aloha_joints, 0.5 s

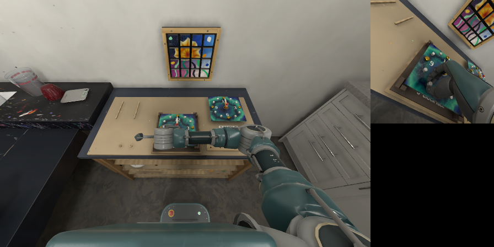R joints 57 17 -89 110 20 -93 90, 449 91 871, 0 1 -100, 100 0 0, 9, tips 15 34 125, 24 57 125, 6 59 126, -10 43 55, -22 42 51. Torso joints 744. Base. Head 0 54. Camera 127 -2 1456, 59 0 -81, 0 -100 0
[0.990, 0.293, -1.553, 1.919, 0.348, -1.625, 1.579, 0.09, 0.015, 0.034, 0.125, 0.024, 0.057, 0.125, 0.006, 0.059, 0.126, -0.010, 0.043, 0.055, -0.022, 0.042, 0.051, 0.744, 0.000, 0.000, 0.000, -0.001, 0.941]

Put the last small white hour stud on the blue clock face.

[0.999, 0.293, -1.541, 1.932, 0.360, -1.642, 1.574, 0.57, 0.015, 0.010, 0.125, 0.023, 0.083, 0.125, 0.006, 0.083, 0.126, -0.010, 0.041, 0.063, -0.022, 0.039, 0.056, 0.744, 0.000, 0.000, 0.000, 0.000, 0.941]
